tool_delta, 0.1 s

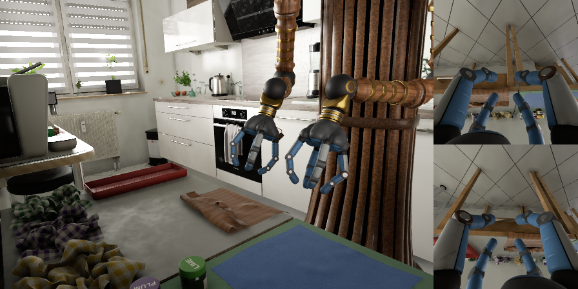R 95 295 969, -38 88 -29, -3 -32 -95, 68, tips 0 -44 179, 43 0 179, 0 44 179, -43 0 179. L 240 295 771, -39 88 -28, 91 32 -24, 59, tips 0 41 177, 38 0 177, 0 -37 177, -38 0 177. Base. Camera 1100, -1 22 98, 100 5 0

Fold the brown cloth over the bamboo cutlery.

R501503505497497501501t500501500i501500500m500501500r499500500 L499499505502497499509t500503501i505500502m500494502r495500502 B500500500
